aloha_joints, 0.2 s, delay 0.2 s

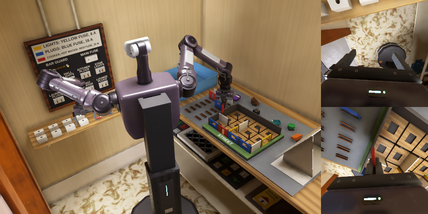R joints 118 18 114 111 51 14 5, 248 -558 140, -1 1 -100, -69 -72 0, 5. L joints -45 128 21 109 -53 16 136, 443 351 151, 0 0 -100, 0 -100 0, 110. Torso joints 750. Base. Camera -1098 226 1189, 80 -20 -56, -30 -95 -8
[-0.788, 2.242, 0.368, 1.895, -0.924, 0.271, 2.371, 1.00, 2.054, 0.321, 1.982, 1.935, 0.892, 0.252, 0.091, 0.05, 0.750, 0.000, 0.000, 0.000]

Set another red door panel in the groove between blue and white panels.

[-0.788, 2.242, 0.368, 1.894, -0.924, 0.272, 2.371, 1.00, 2.111, 0.351, 1.946, 2.068, 0.856, 0.258, 0.239, 0.00, 0.750, 0.000, 0.000, 0.000]
